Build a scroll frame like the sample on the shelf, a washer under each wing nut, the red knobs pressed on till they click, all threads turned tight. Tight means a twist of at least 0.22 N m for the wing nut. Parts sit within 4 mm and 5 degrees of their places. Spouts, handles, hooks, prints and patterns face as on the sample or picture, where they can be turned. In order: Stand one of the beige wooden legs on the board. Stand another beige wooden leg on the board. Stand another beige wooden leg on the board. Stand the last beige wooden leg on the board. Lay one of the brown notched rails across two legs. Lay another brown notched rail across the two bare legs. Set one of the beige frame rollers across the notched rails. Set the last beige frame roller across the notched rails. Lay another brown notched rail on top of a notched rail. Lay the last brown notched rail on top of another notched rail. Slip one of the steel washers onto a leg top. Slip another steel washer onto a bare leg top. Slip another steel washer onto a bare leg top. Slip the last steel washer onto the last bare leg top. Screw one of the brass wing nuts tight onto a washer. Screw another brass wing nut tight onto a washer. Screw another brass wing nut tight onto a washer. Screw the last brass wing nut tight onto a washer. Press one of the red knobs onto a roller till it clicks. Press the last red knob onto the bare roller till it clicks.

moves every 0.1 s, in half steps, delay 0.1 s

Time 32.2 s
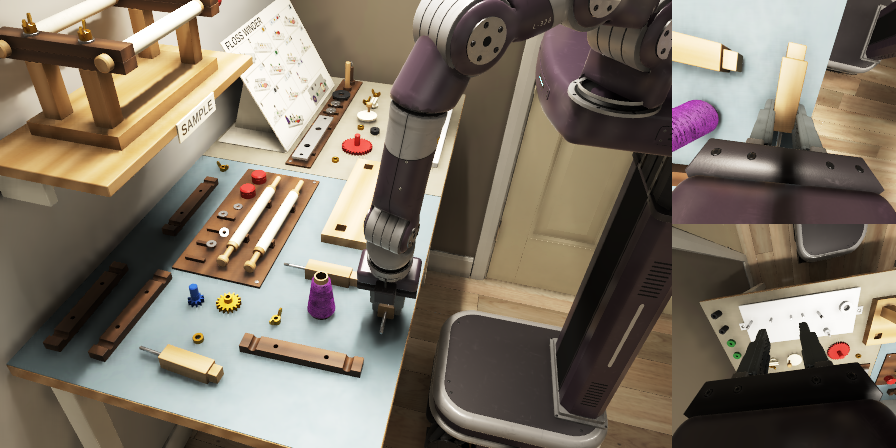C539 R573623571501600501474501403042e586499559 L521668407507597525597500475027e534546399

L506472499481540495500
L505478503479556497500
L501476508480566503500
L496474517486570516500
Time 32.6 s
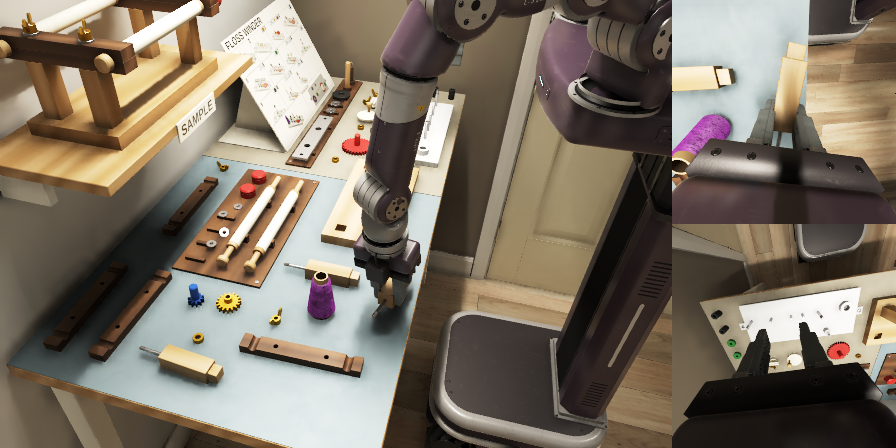C539 R573623571501600501474501403042e586499559 L522662407514599509584493446027e532539406

L495476523492568527500
L495480523496558529500
L497484519495546523500
L496486517493540519500
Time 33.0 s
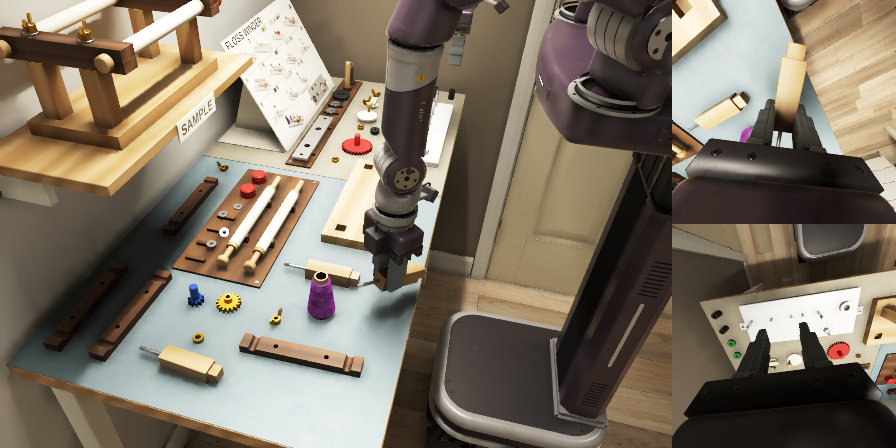C539 R574623571500600501474501403042e586499559 L521658412498600500552500415027e532532413

L495484521491544521500
L492480527489558524500
L493478537490570528500
L494476545492574527500
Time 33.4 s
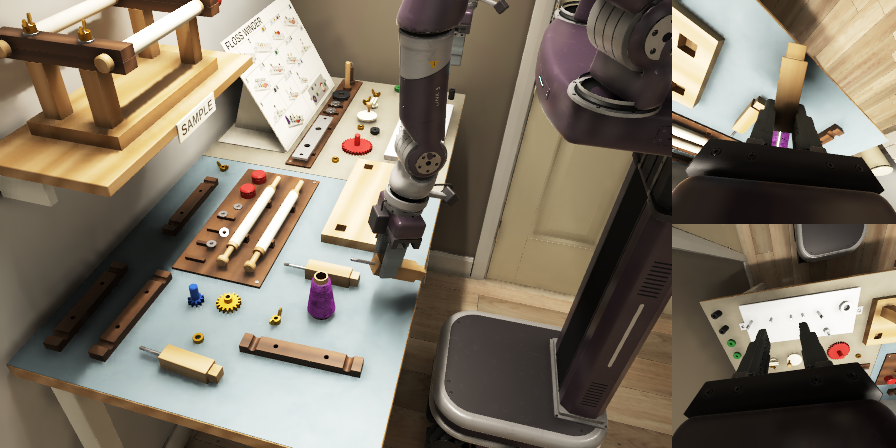C539 R573623571501600501474501403042e586499559 L519655416481598496516499401027e534528418

L493476549500572528500
L493476553508566531500
L496478555517558532500
L496478557527550533500
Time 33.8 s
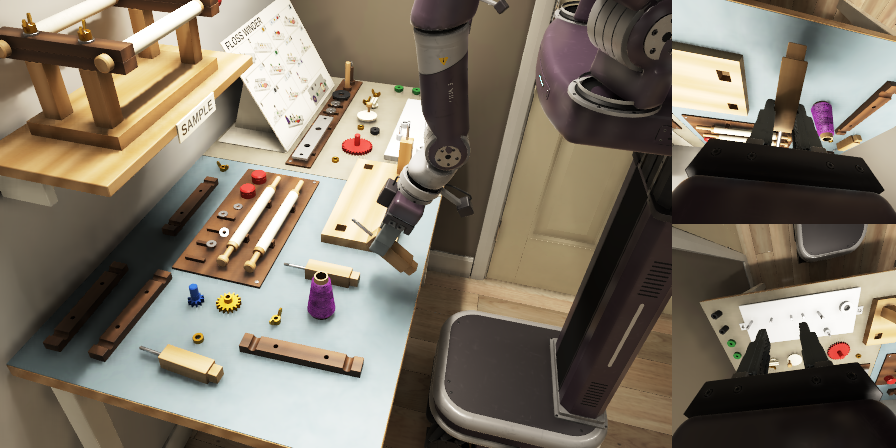C539 R573623571501600500474501403042e586499559 L518650427462592511467498406027e536527419

L495478553535542531500
L497480549538534529500
L498482545540530527500
L500482542544530526500
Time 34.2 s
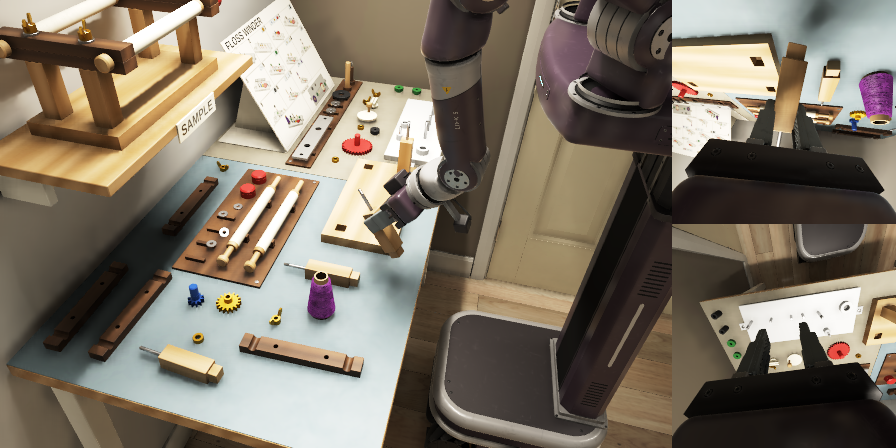C539 R573623571500600500474501403042e586499559 L517646438451576544441508420027e537532410

L501482538544530526500
L503482534542532526500
L502484532538538525500
L504488528534542524500
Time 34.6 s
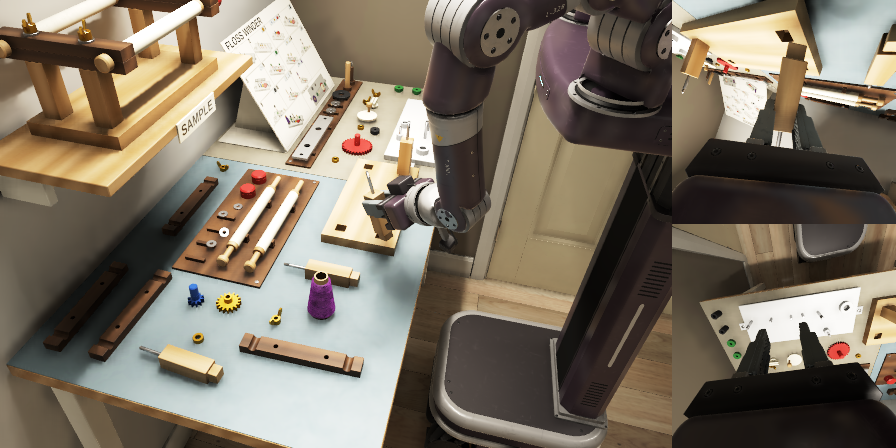C539 R573623571500600500474501403042e586499559 L516642447453548574422516440027e537544400

L509492523527548520500
L513494518521552519500
L514498516515554518500
L514502514508556517500
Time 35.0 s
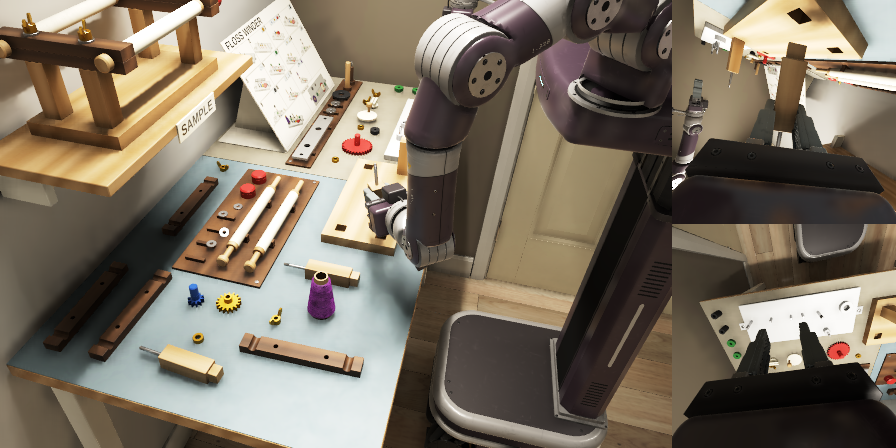C539 R573623571500600501474501403042e586499559 L518641452479527594404511475027e535555398

L516506510504556516500
L517510506500556512500
L516514502497548508500
L512518498497534505500
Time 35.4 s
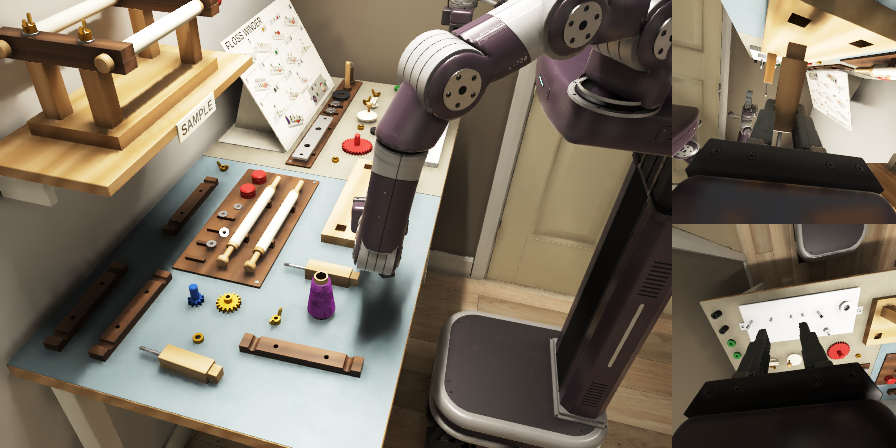C539 R573623571500600501474501403042e586499559 L521643454515524596401502515027e531562403

L508518499497520505500
L504510499498508502500
hold
hold
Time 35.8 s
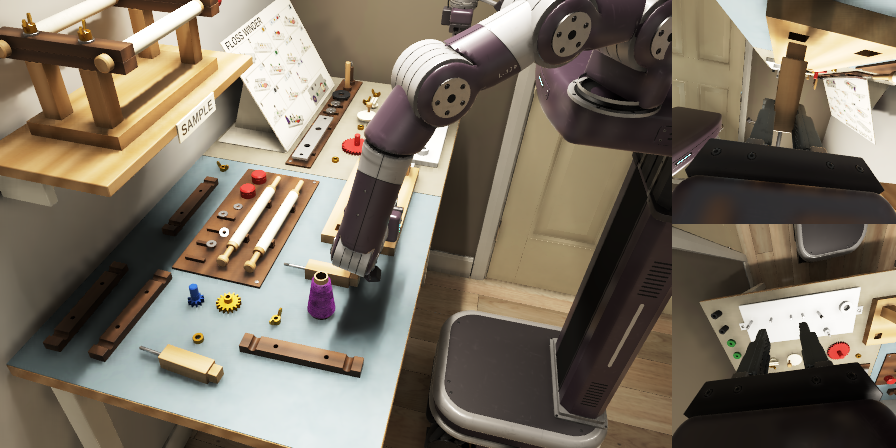C539 R573623571500600501474501403042e586499559 L522646454527526593404500528027e530566406

hold
L502502502
L502508502
L502510500
L502508500
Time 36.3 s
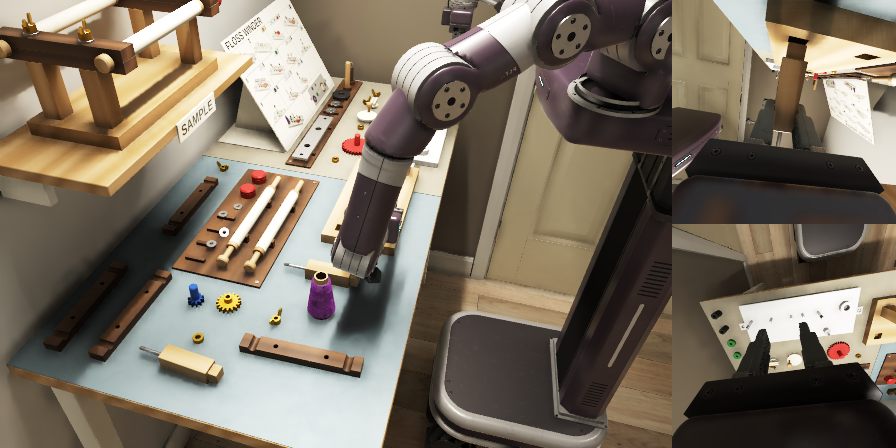C539 R573623571500600500474501403042e586499559 L522647454527526593404500528027e530567406

L502506500
L502506500
L502506500
L502508500
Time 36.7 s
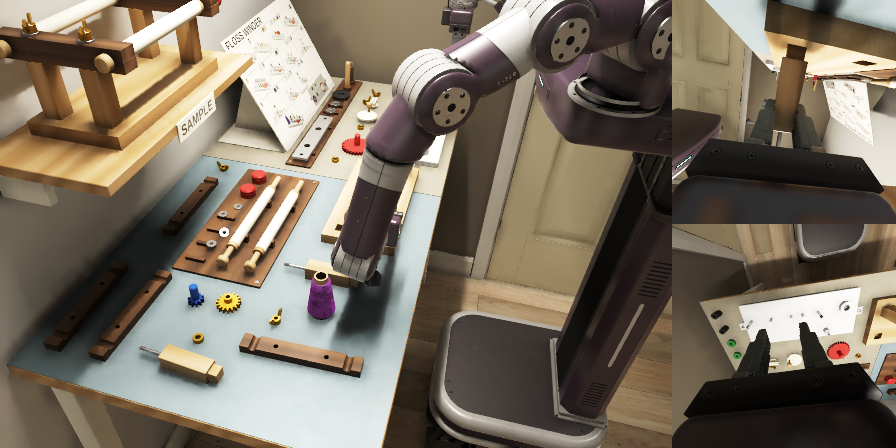C539 R573623571500600500474501403042e586499559 L522649454527526593404500528027e530569406

L502508500
hold
hold
L502512500
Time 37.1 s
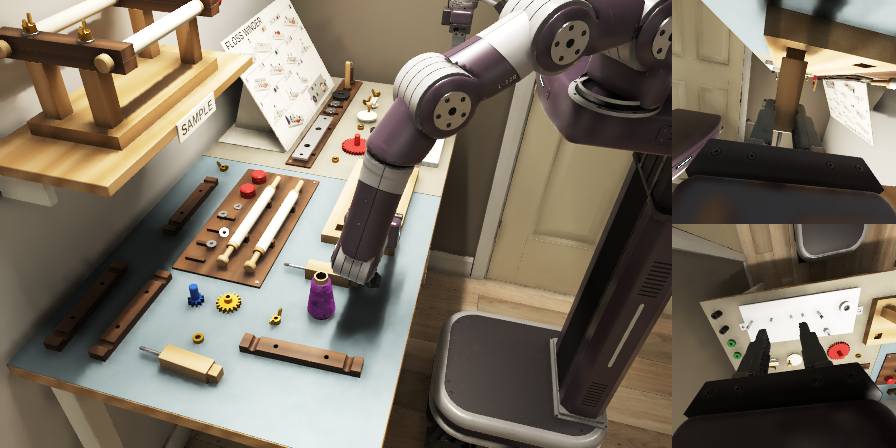C539 R574623571500600500474501403042e586499559 L522649454527525593404500528027e530570406

L502518500
L502524500
L502528500
L502524500
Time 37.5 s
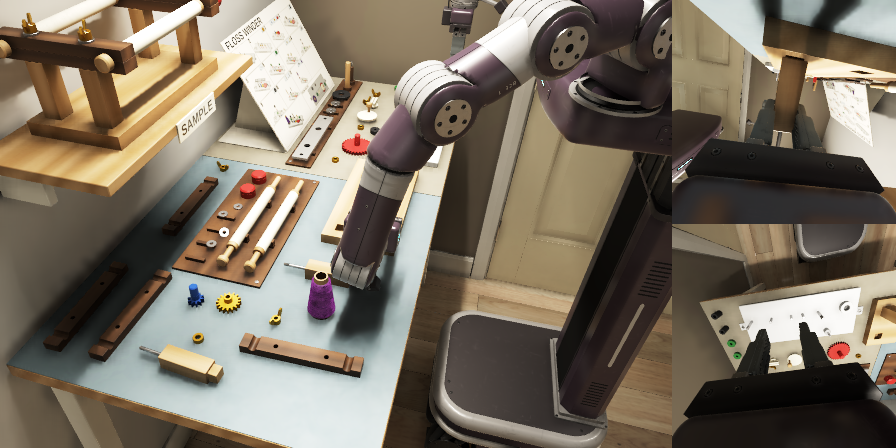C539 R574624571500600500474501403042e586499559 L522652454527524593404500528027e531573407

L502514500
L502502502
L502494502496500501511
L502492500
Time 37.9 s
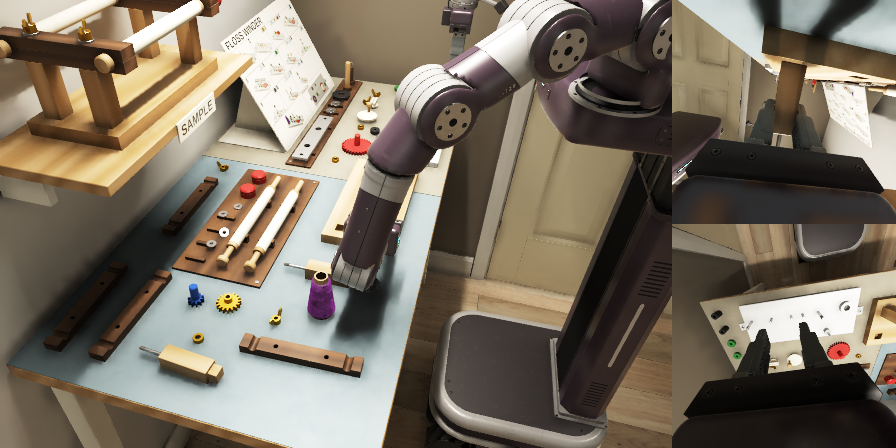C539 R573624571500600500474501403042e586499559 L522653454527525593404500528027e531574407

hold
hold
L502496498
L495492478
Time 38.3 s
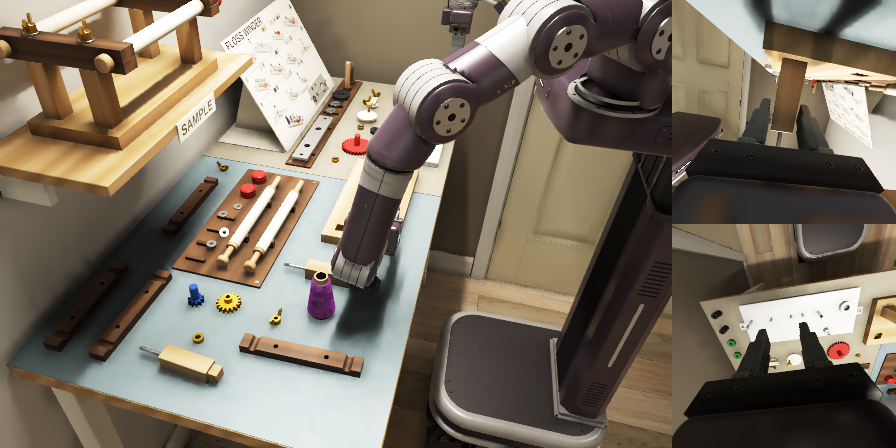C539 R573623571500600501474501403042e586499559 L522652454527526593404500528039e531572407

L488488457
L486484445
L489484447
L493490467
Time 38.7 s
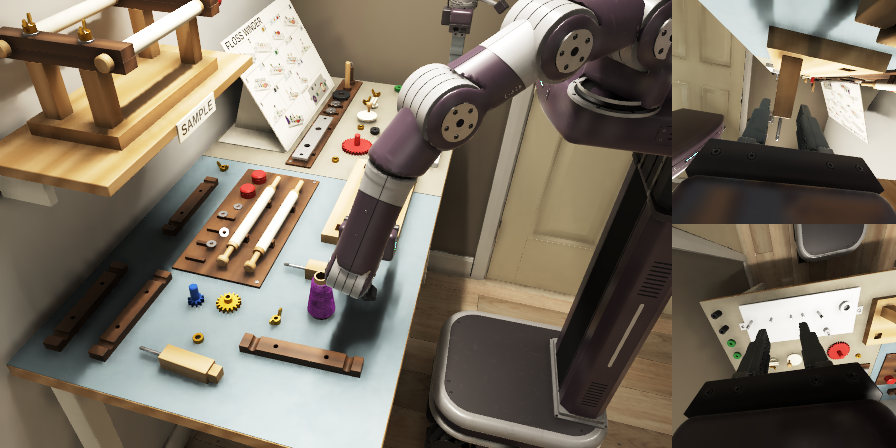C539 R573623571500600501474501403042e586499559 L519649443527526593404500528039e533572401

hold
hold
hold
hold
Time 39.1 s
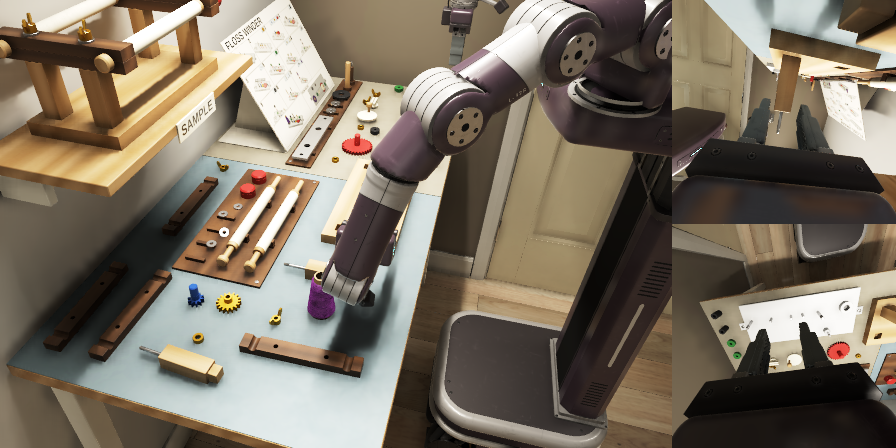C539 R573623571500600501474501403042e586499559 L519649442527526593404500528039e533572400

L500494500504486501500
L496488501508470501500
L492484497510458503500
L491482495512450500500
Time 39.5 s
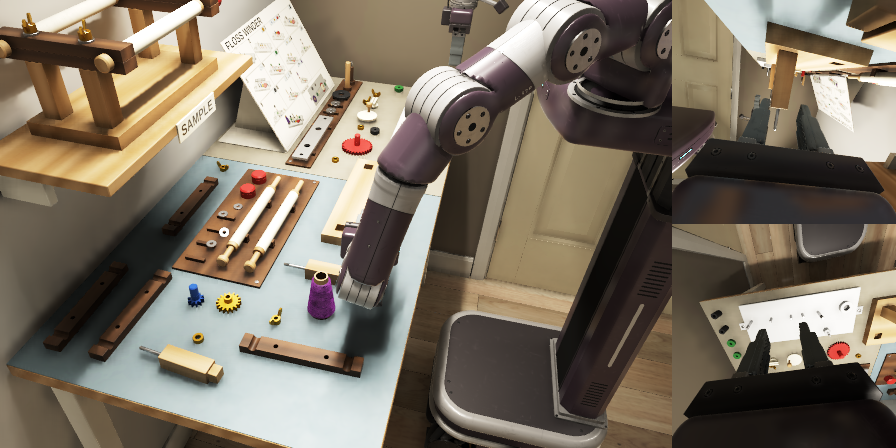C539 R573623571501600501474501403042e586499559 L518647442513523596401499514039e534571398

L491484493508446499500
L491484491503444495500
L492486489499444492500
L496488486493444491500
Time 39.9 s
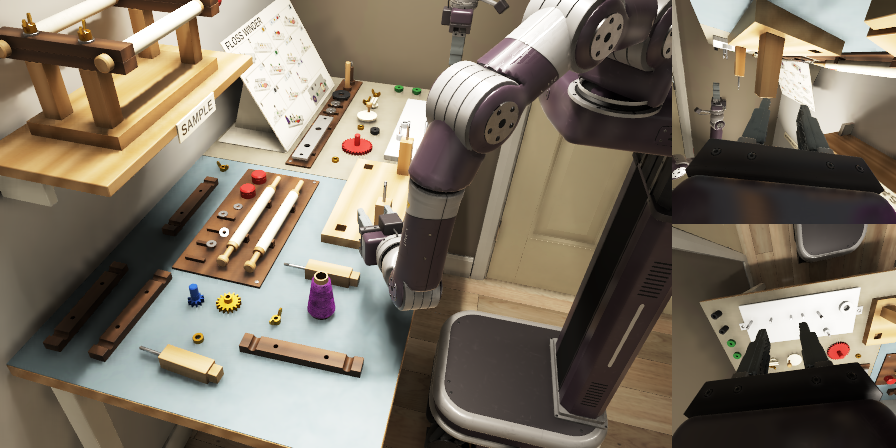C539 R573623571501600501474501403042e586499559 L515644440475519595403501475039e539566391

L498490486486448488500
L502492484477452483500
L508494483469458480500
L512494482463466479500
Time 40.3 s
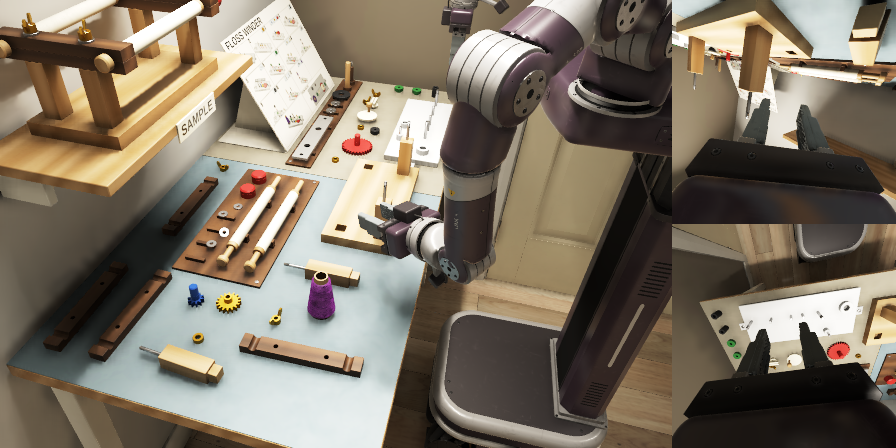C539 R573623571501600501474501403042e586499559 L515643437445534577419504441039e543556388

L514494482457476480500
L515492480451484479500
L517488477449490479500
L517486477447494479500
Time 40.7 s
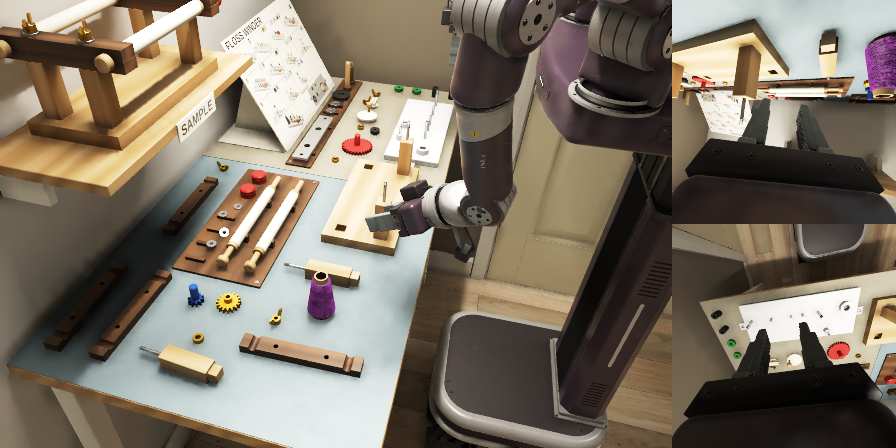C539 R573623571501600501474501403042e586499559 L518642432442564551430493429039e543539394

L517484475446496477500
L518478471446494475500
L522472469452490472500
L526466466459482469500
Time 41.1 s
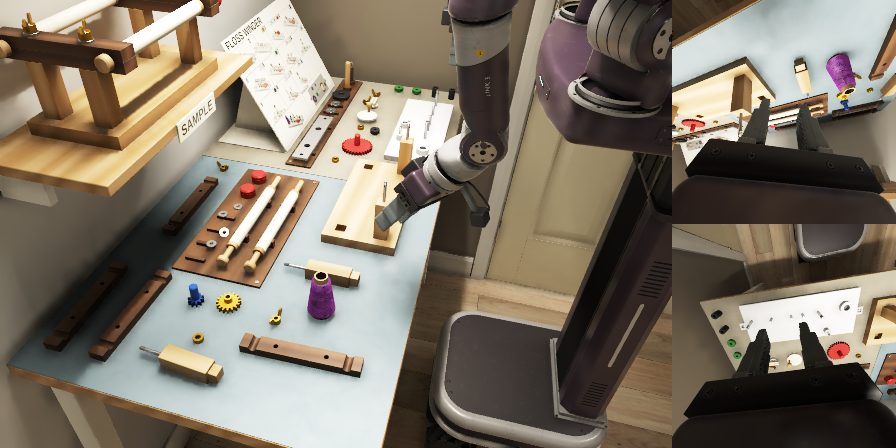C539 R573623571501600501474501403042e586499559 L522638426453586520431478431039e544521410

L527460464473464465500
L529456466487450463500
L531460473503444461500
L526466480513444462500
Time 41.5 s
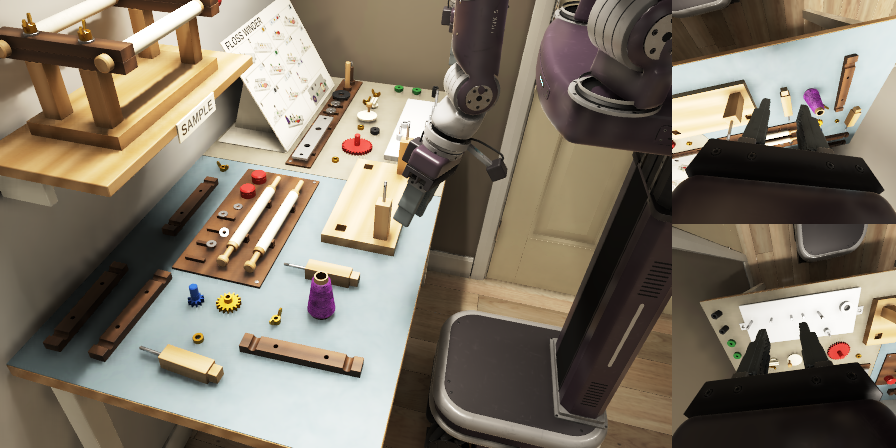C539 R573624571500600500474501403042e586499559 L529629420475597496446483417039e550506422

Re502500500 L520470483513450464500e500472488
L516476486508462471500
L509486489504478483500
hold
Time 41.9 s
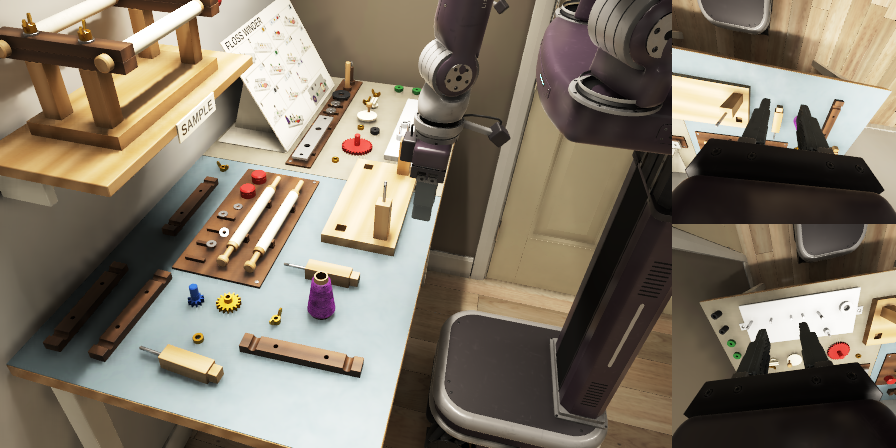C539 R573624571501600500474501403042e586499559 L534624417499600500474500404039e552499421

hold
L500498500500500500500
hold
hold
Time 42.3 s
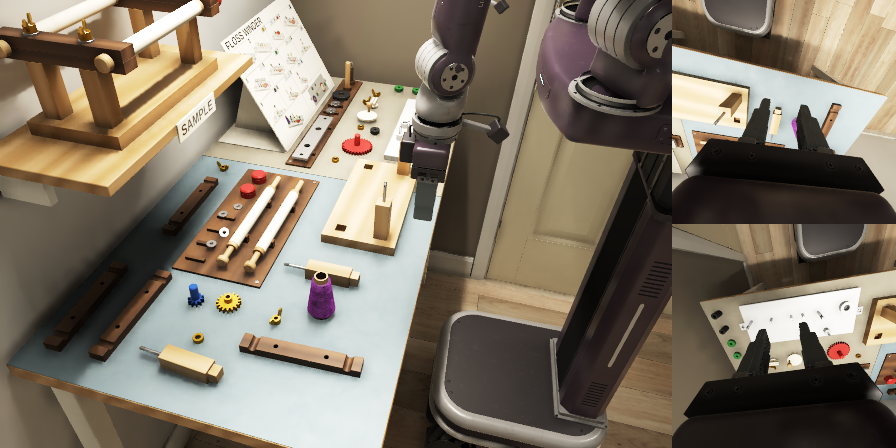C539 R574623571500600500474501403042e586499559 L534624417501600500475500403039e552499420

hold
hold
L500500498
hold
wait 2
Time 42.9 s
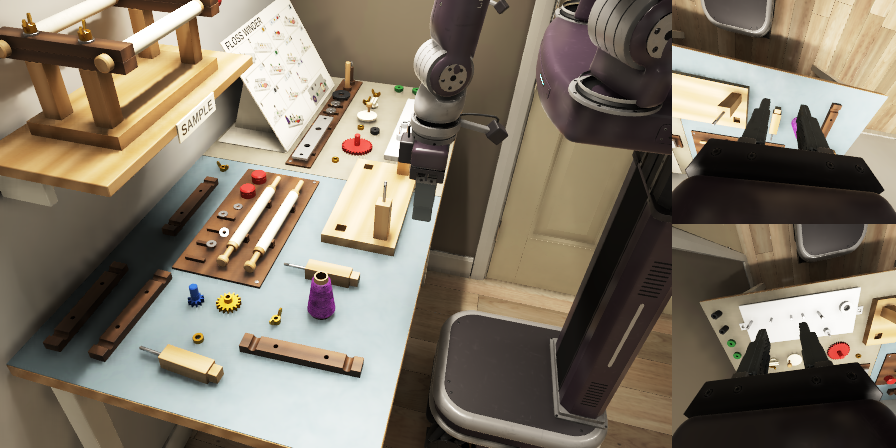C539 R573623571500600500474501403042e586499559 L533624417501600500475500403039e552499420

B501502500
B505507500
B510514500
B515522500
B520530500
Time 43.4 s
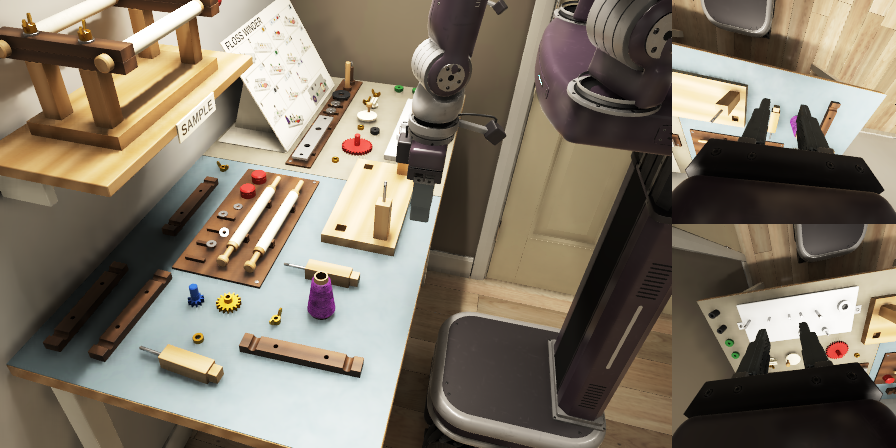C539 R572624570500600500474500403042e584499557 L531623415500600500475500403039e549499418

B525537500
B529543499
B533549499
B535553500
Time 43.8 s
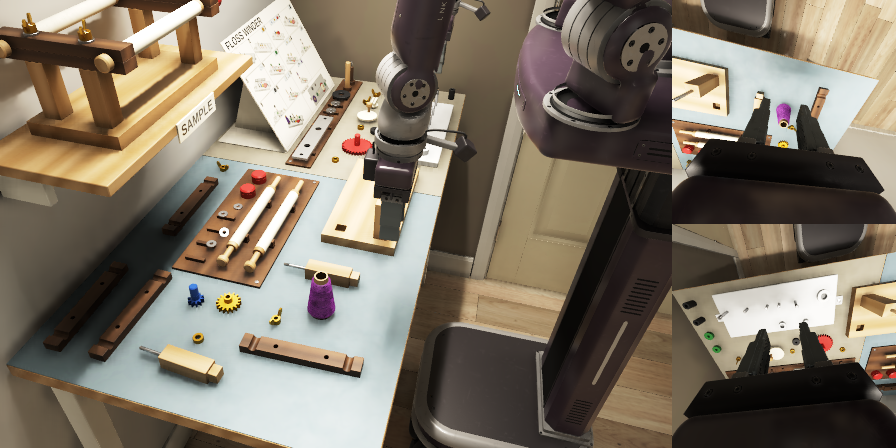C539 R558623557500600500474500403042e570499545 L517624403500600500475500403039e536499406

B537556500
B539558499
B540559499
B540560500
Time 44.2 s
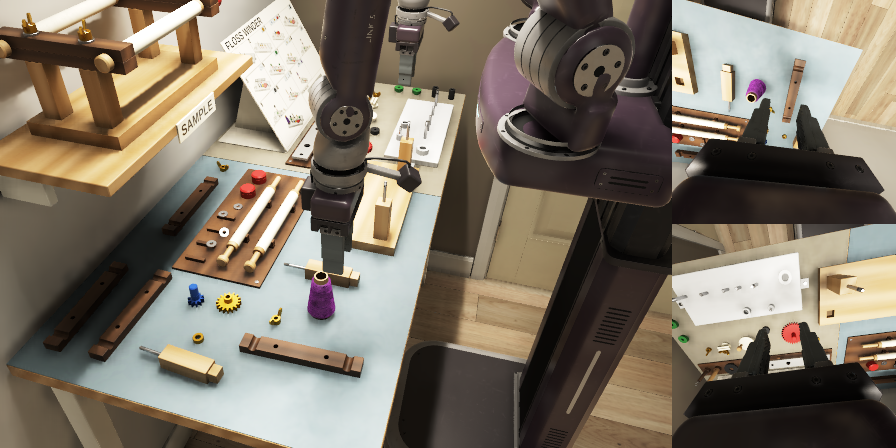C539 R537623539500600500474501403042e550499527 L496624385501600500475500403039e515499388

B540559500
B538556500
B537554499
B534550499
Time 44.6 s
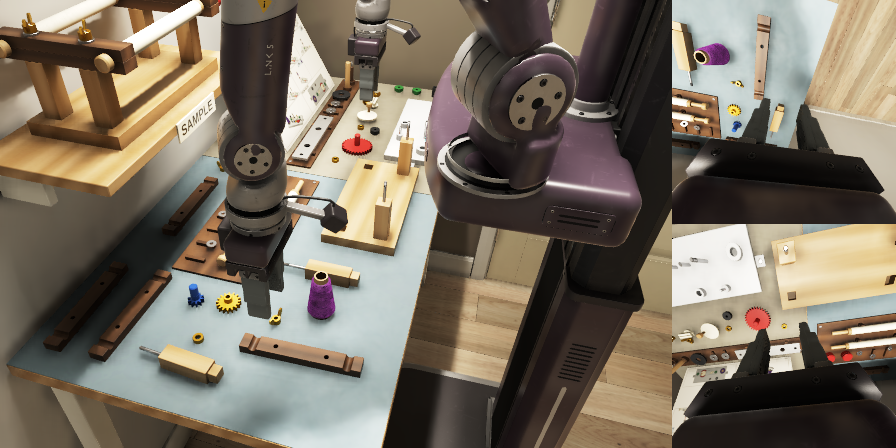C539 R514623519501600501474501403042e527499507 L473624365501600500475500403039e492499369

B530545500
B526539500
B522533500
B517525500
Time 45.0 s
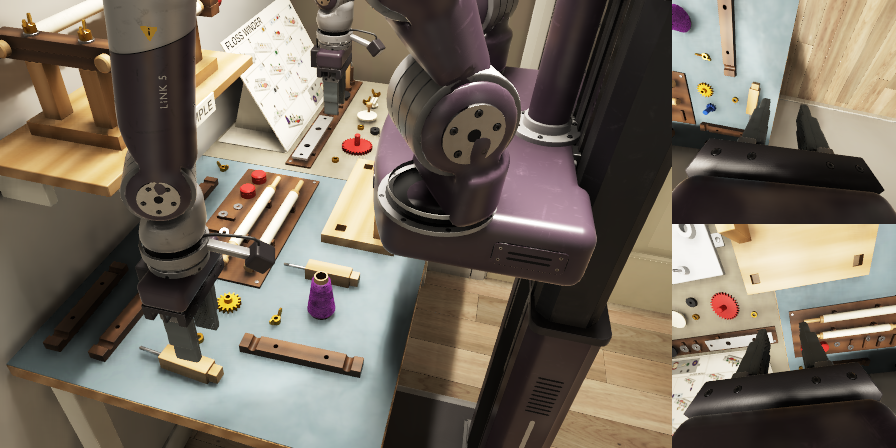C539 R497623504501600501474501403042e510499492 L456624349501600500475500403039e475499353

B512517500
B507510500
hold
hold
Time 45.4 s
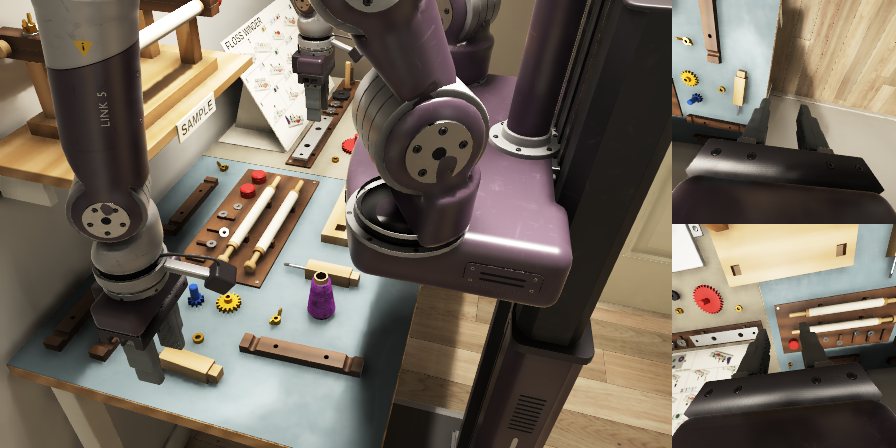C539 R489623497501600501474501403042e503499485 L448624343501600500475500403039e468499347

hold
hold
L500500498
hold
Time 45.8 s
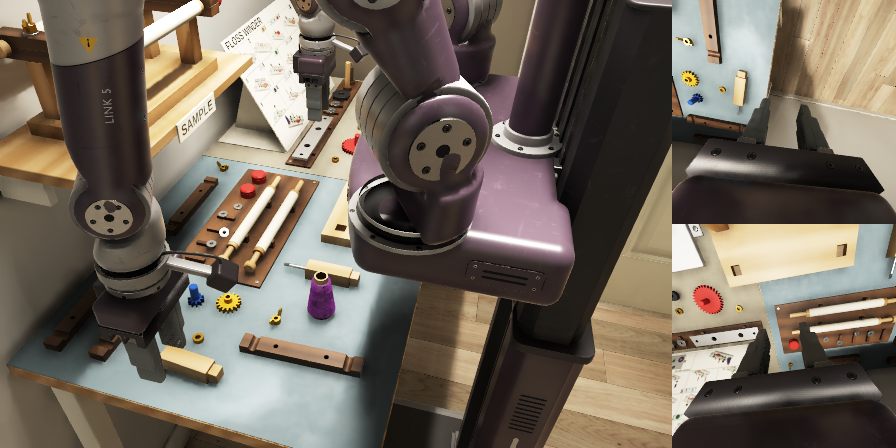C539 R490623498500600500474500403042e502499485 L449624343500600500475500403039e467499347

hold
hold
L503518520501504504500
L500540540499506506512
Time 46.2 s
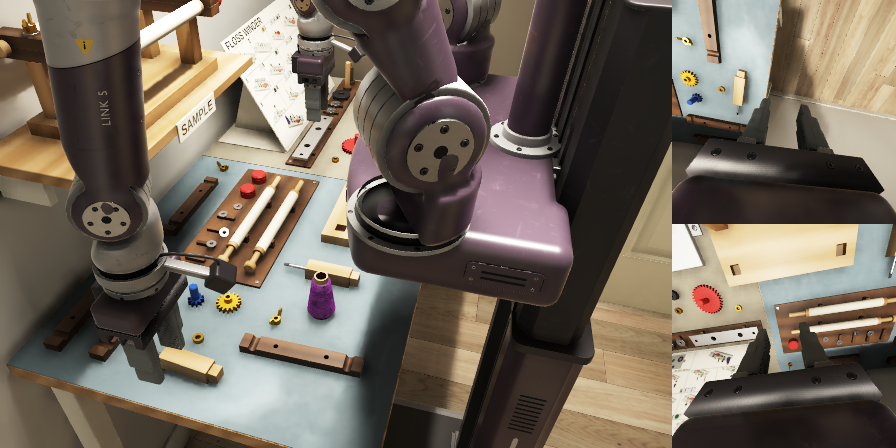C539 R489623497501600500474501403042e502499485 L449624343501600500475500403039e467499347

L499560561499510508500
L498568573500514512500e448560556
L500576581500514516500e447572566
L500578581503512520500e452580572
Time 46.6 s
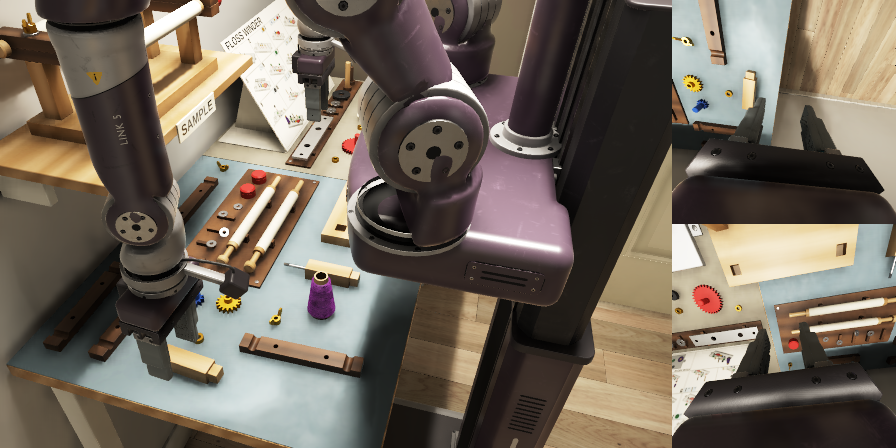C539 R489623497501600501474501403042e502499485 L448635354495600499468498405051e459508354

Re500502498 L499578575507510519500e465588564
L496576569511506521500
L495568551515500518500
L497556533514494512500
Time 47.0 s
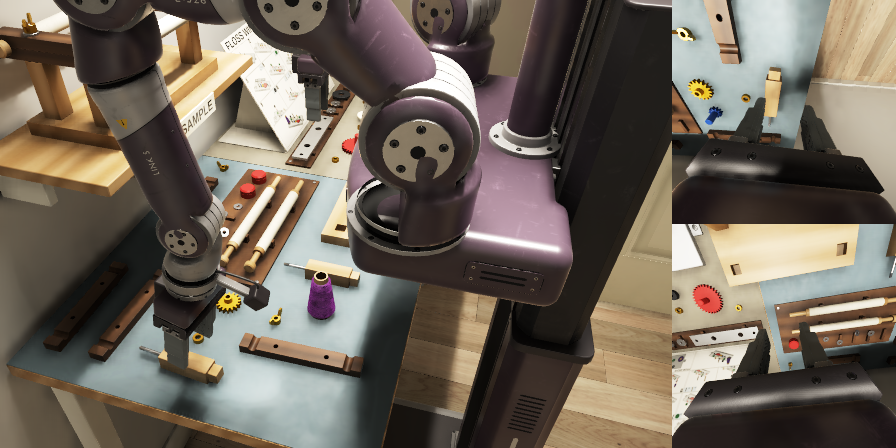C539 R489623498500600501474501403042e502499485 L447652370482598503462496408051e451526369

L500532514509496507500
L501510504505498503500
L502500500
hold
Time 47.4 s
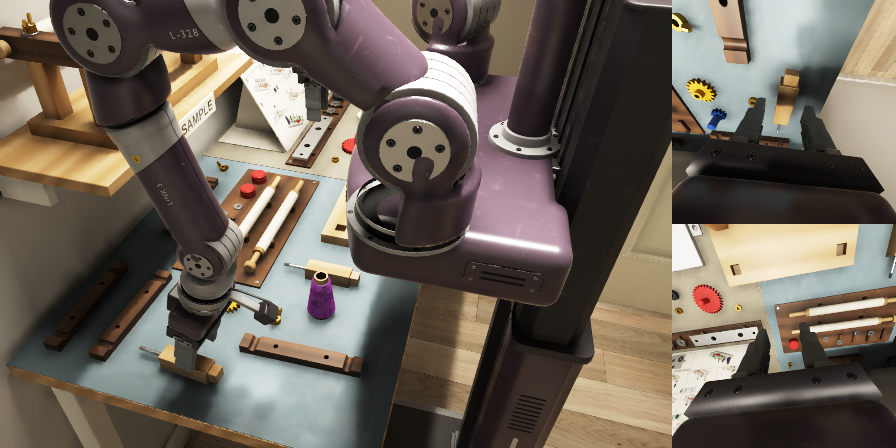C539 R489623498500600500474501403042e502499485 L447660374476597508465499407051e449535371

L502504498
L499524496
L499546496
L498552498
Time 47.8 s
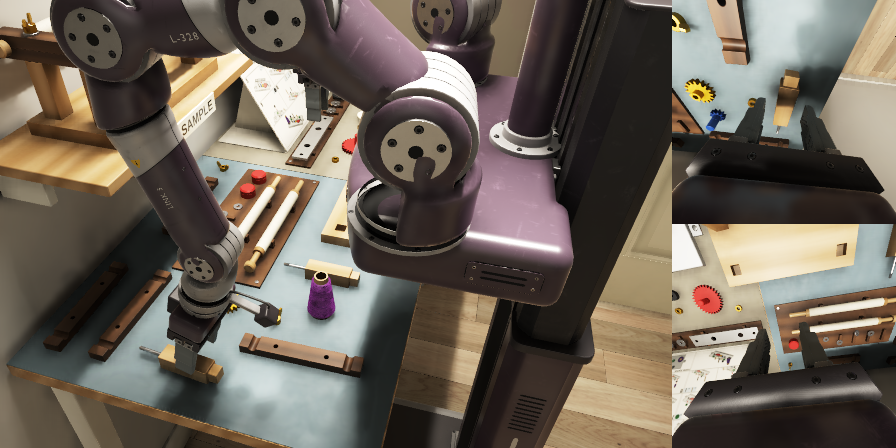C539 R490623498500600500474501403042e502499485 L447662374476597509465500406051e448538370

L498544498
L500524500
L502508500
hold
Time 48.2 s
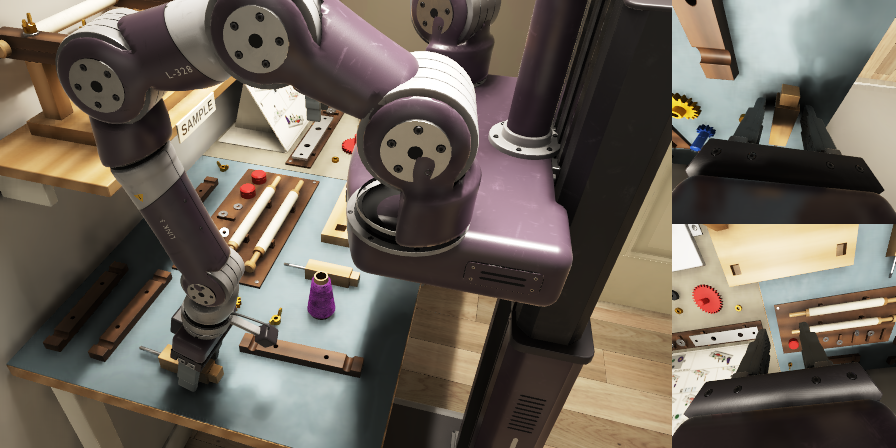C539 R489624498500600500474501403042e502499485 L446671374476597509465500406051e447547370

hold
L500498498500502500460
L500498498500502500460
L502498500500500500460
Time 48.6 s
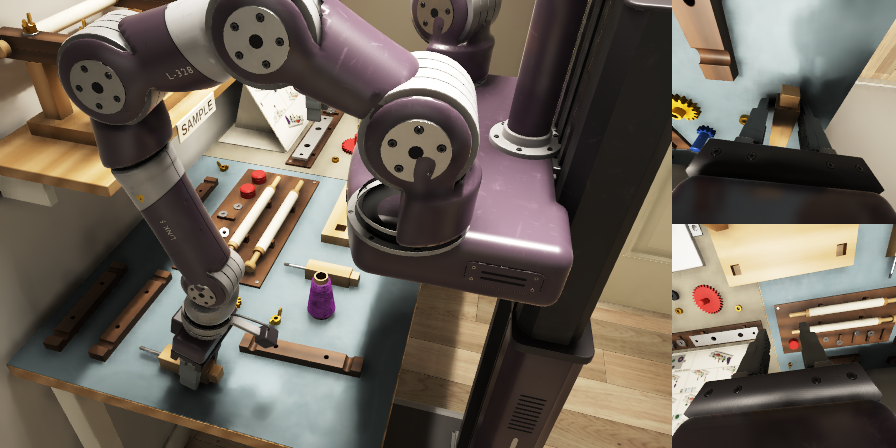C539 R490624498500600500474501403042e502499485 L446671374476597509464500407030e447547370

L502502500500500500490
L500502500500500502490
L500500500500500502490
hold
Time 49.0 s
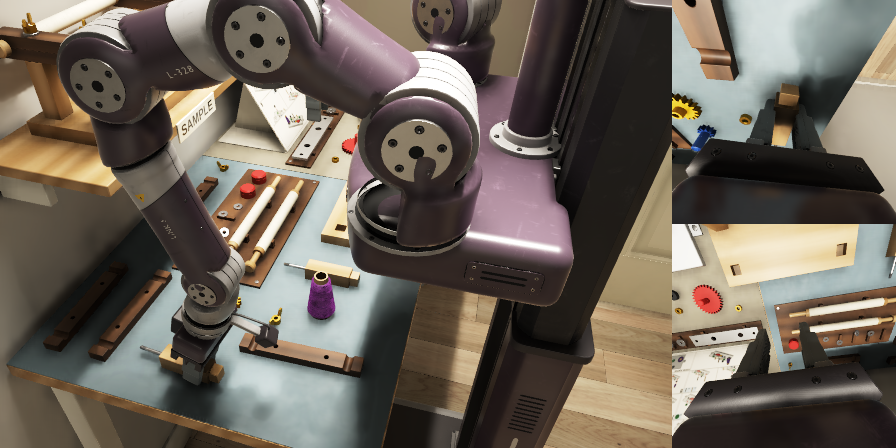C539 R490623498500600500474501403042e502499485 L446671374476597509464499407027e447547370

hold
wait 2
L502474502502500500500
R504498499502500502508 L505446507506500501500
R514498502507504507500 L516438530512504500500
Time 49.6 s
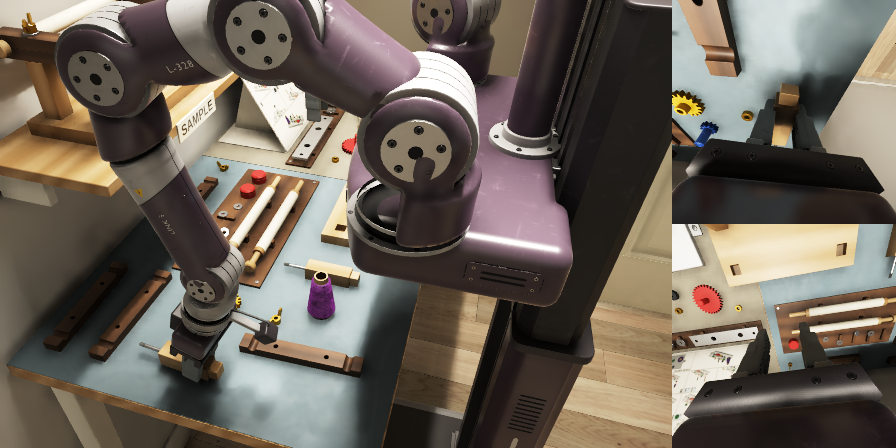C539 R489624498500600501474501403042e502499485 L446668374476597510464500407027e447545370

R527496502512510514500 L526444553518508499500
R528492500517512520500 L530450568522512497500
R522486497520510523500 L533456572522516497500
R514482496522510527500 L533460574520518497500
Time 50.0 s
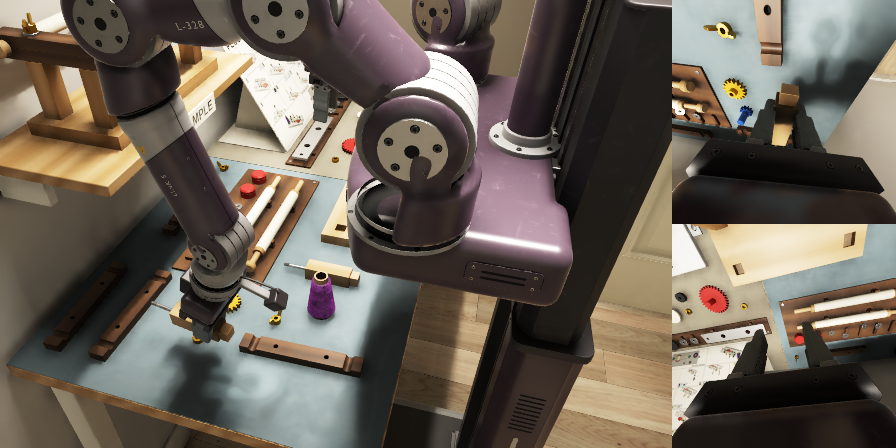C539 R494623498490599510467507406050e508498483 L451656385478595522458511410027e450534374

R505480495511516533500 L536458582522522497500
R497478496497524535500 L540456593523526495500
R493478497483528539500 L547456600523530495500
R491480495475530538500 L547454602524530497500
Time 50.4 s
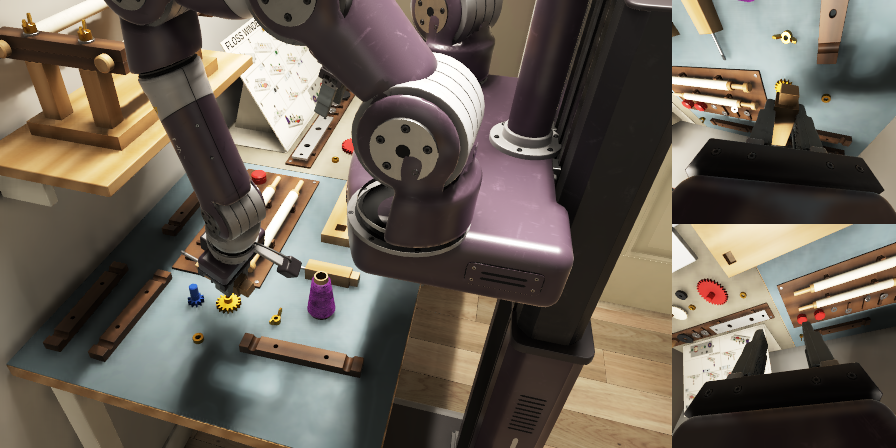C539 R494619497469593518453502412050e515496482 L458648403485591539445525420027e455528383

R489482494467530537500 L547456602524530497500
R487482494462528534500 L549456602526532496500
R487484492458522530500 L549456600525532494500
R488486490456518529500 L549456598523532495500
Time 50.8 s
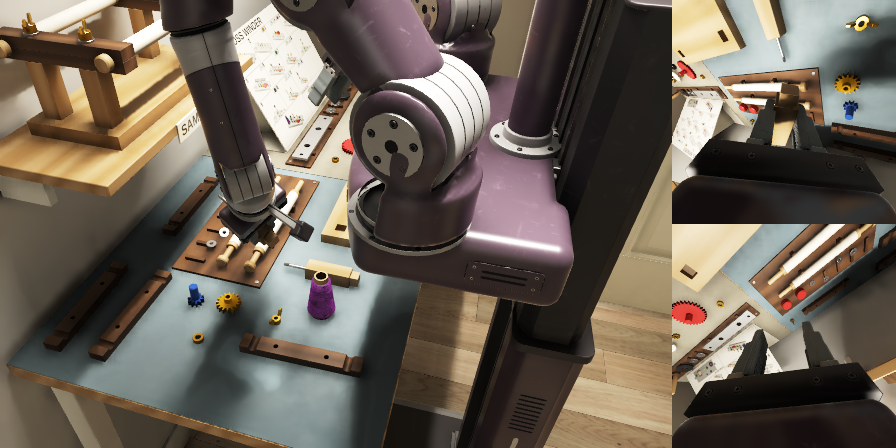C539 R492615497449586505440468427050e521496491 L468639425497584555430537439027e463522395

R488486488455510523500 L549458598523532495500
R488486484454500517500 L551458600525532494500
R490488475455488509500 L551458598523530493500
R493490467458480502500 L550456596523532493500
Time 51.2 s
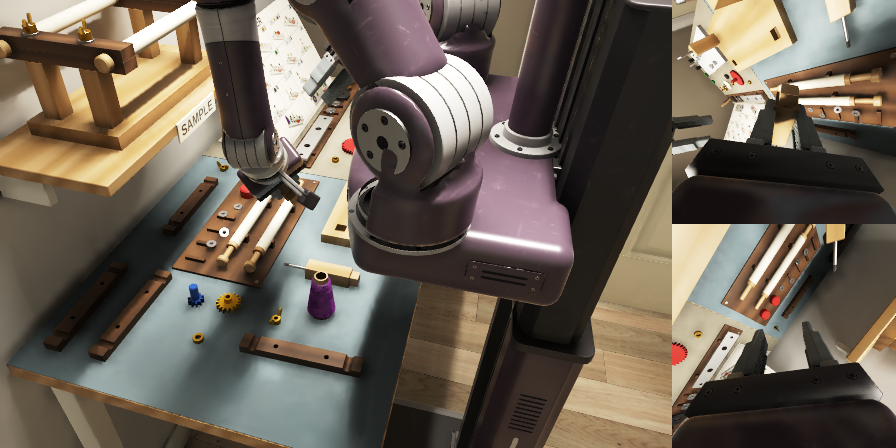C539 R488612493436574477445436447050e526500504 L479630448516573567420549465027e472518406

R498492458462472491500 L548456594523532493500
R501494453469466484500 L545458588521530493500
R508492456477466483500 L539464573517526493500
R513492464486474484500 L530472554513522494500
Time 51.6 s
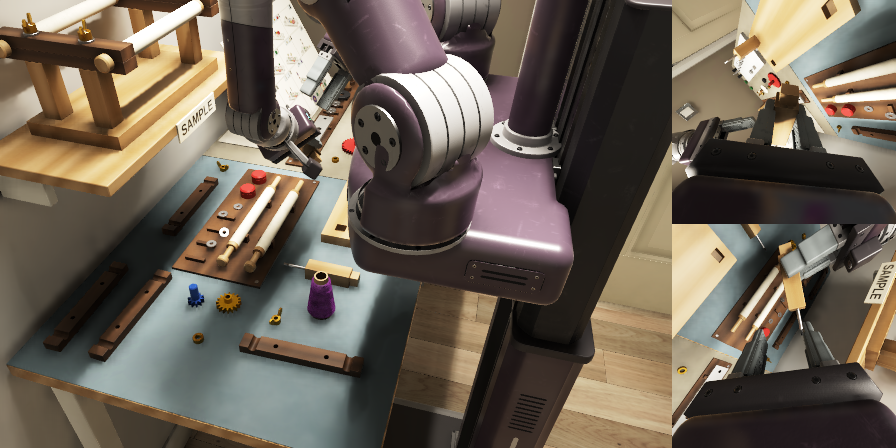C539 R488611486449570451449429451050e522502505 L488623465532563571418556487027e476518411

R511492476492484489500 L521482531507514495500
hold
hold
hold
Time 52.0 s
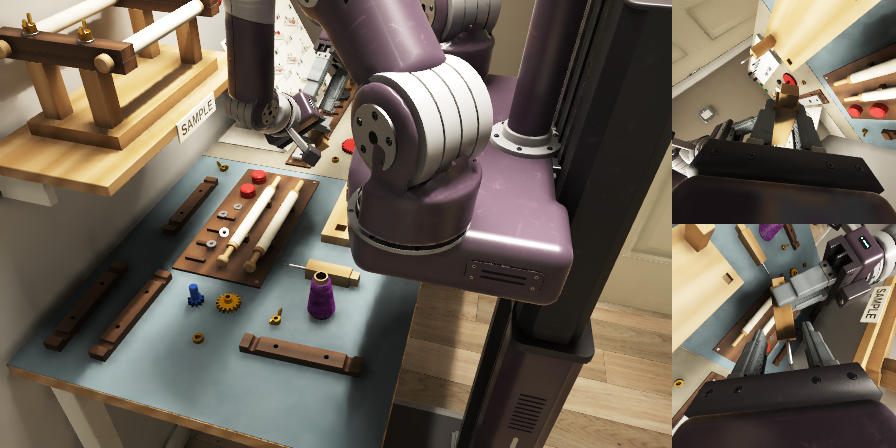C539 R489610482458570443450430450050e519501504 L491620471539559571419558496027e478519414

hold
R502498498
R501498496
R501496494
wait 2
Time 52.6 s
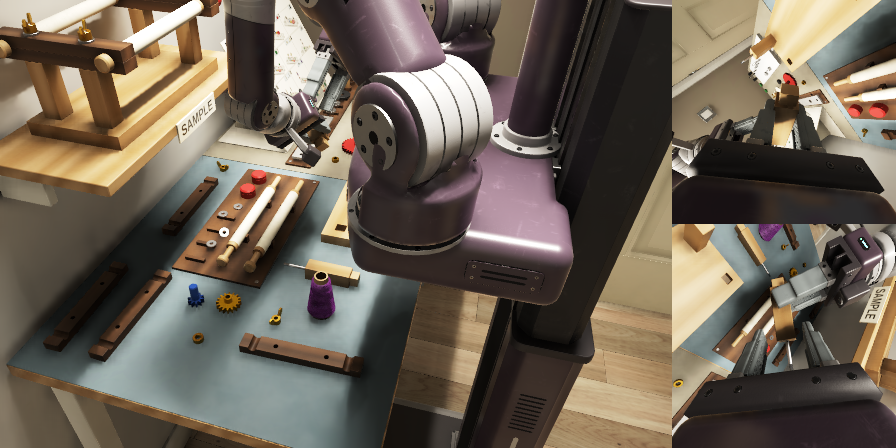C539 R489610482458570443450429450050e519501504 L491620471539559571419558496027e478519414

hold
R491514483
R481528468502498500500
R479532465
R484526474
